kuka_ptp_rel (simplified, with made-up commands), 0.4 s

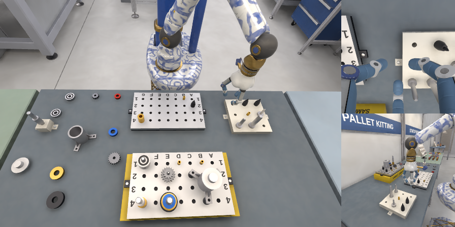R joints -62 17 -28 104 9 62 -28, 389 264 973, -1 -1 -100, 52 85 -1, 40, tips 0 -28 146, 24 14 146, -24 14 146. Torso joints 477. Base. Camera 820 -50 1525, -53 6 -85, 3 100 5

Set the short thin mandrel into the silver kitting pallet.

PTP_REL {A1 0.10, A2 12.80, A3 3.71, A4 -19.45, A5 3.21, A6 7.60, A7 5.36}
GRIP(40.0)
